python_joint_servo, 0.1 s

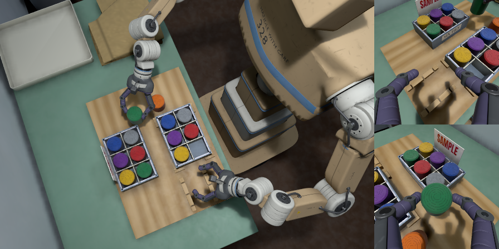R joints 41 25 -43 85 -47 -32 145, 533 -98 143, 53 51 -68, 70 -72 0, 50, tips 0 -33 146, 0 33 146. L joints 16 35 -10 112 -71 -34 152, 439 216 158, 53 -47 -70, -66 -75 0, 64, tips 0 41 146, 0 -40 146. Torso joints 613. Base. Camera 510 270 1315, -10 -20 -97, -89 45 0
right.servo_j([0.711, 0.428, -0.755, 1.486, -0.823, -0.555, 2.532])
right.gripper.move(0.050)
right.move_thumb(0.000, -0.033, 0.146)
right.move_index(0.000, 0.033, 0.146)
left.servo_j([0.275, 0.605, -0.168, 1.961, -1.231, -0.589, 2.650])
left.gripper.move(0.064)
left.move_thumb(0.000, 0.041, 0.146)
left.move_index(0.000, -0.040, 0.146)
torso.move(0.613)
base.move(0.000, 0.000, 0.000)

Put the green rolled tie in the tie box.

right.servo_j([0.671, 0.373, -0.788, 1.587, -0.818, -0.661, 2.577])
right.gripper.move(0.035)
right.move_thumb(0.000, -0.019, 0.143)
right.move_index(0.000, 0.013, 0.142)
left.servo_j([0.296, 0.664, -0.143, 1.925, -1.234, -0.528, 2.654])
left.move_index(0.000, -0.040, 0.147)
